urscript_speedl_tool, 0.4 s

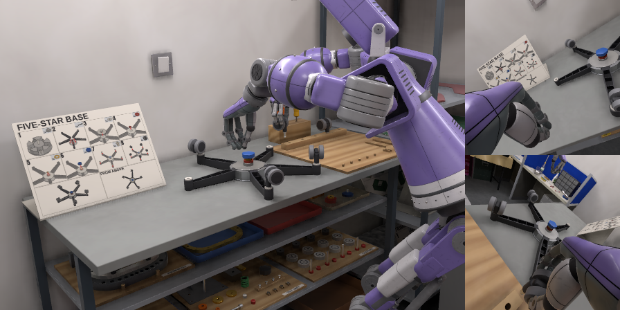R 181 451 1937, 2 100 -1, -51 0 -86, 43, tips 15 17 124, 24 76 125, 6 76 125, -10 42 56. L 12 360 1290, 0 100 0, 75 0 -66, 0, tips 14 -41 123, 22 -50 125, 4 -50 125, -13 -51 122. Base. Camera 582, -1 29 96, 100 4 0

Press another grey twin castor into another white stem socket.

speedl(in_tool([-0.057, 0.148, 0.008, 0.00, -0.04, -0.32]), a=5) # right
rq_move(179) # right
set_thumb([0.000, 0.000, 0.000]) # right
set_index([0.000, 0.000, 0.000]) # right
set_middle([0.000, 0.000, 0.000]) # right
set_ring([0.000, 0.000, 0.000]) # right
speedl(in_tool([0.000, 0.000, 0.000, 0.00, 0.00, 0.00]), a=5) # left
rq_move(255) # left
set_thumb([0.000, 0.000, 0.000]) # left
set_index([0.000, 0.000, 0.000]) # left
set_middle([0.000, 0.000, 0.000]) # left
set_ring([0.000, 0.000, 0.000]) # left
set_base([0.000, 0.000, 0.000])
